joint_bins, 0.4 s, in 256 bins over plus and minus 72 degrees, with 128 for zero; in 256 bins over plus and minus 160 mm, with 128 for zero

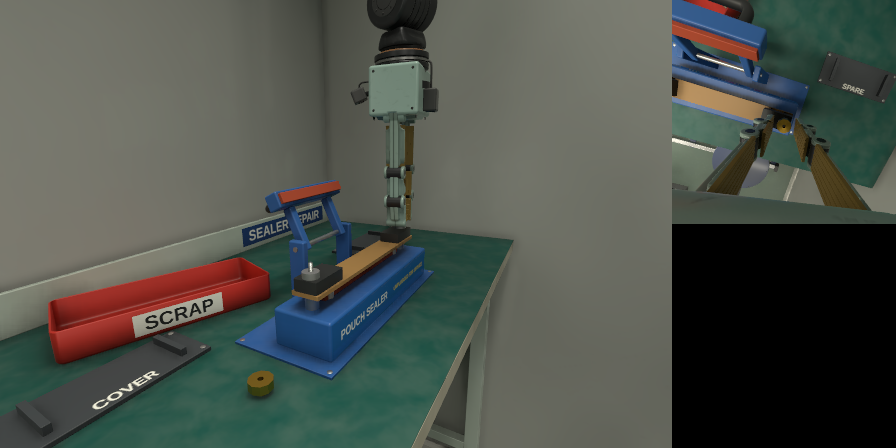R joints 17 37 121 0 22 154, 650 -188 128, 0 0 -100, 16 -99 0, 42. Torso joints 166. Camera 404 424 257, 52 -82 -23, -85 -53 -3

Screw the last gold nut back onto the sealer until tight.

125 122 128 128 133 115 60 128
